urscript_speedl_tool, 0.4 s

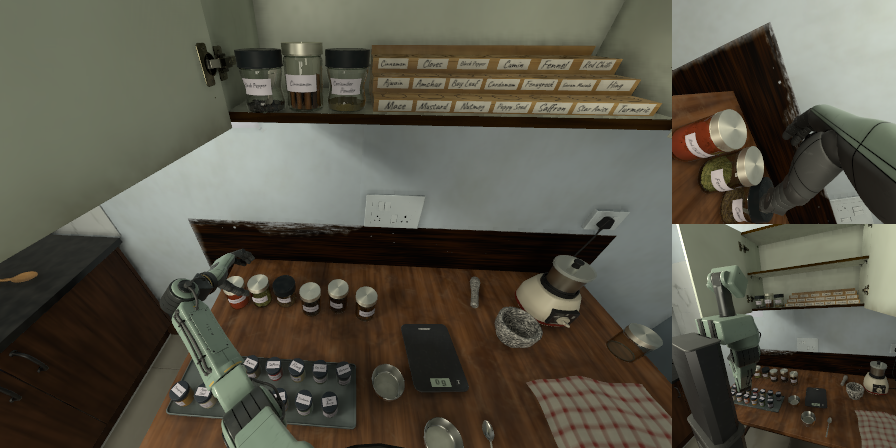R -323 685 573, 49 80 36, -22 -28 93, 96, tips 20 -2 149, 27 114 150, 5 114 150, -16 115 145. Base. Head 24 38. Camera 879, 0 62 79, 100 0 0

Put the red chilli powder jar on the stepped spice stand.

speedl(in_tool([0.050, 0.018, 0.002, -0.37, -0.37, -0.43]), a=5)
rq_move(42)
set_thumb([0.000, 0.000, 0.000])
set_index([0.000, 0.000, 0.000])
set_middle([0.000, 0.000, 0.000])
set_ring([0.000, 0.000, 0.000])
set_base([0.000, 0.000, 0.000])
set_head([0.00, 0.00])
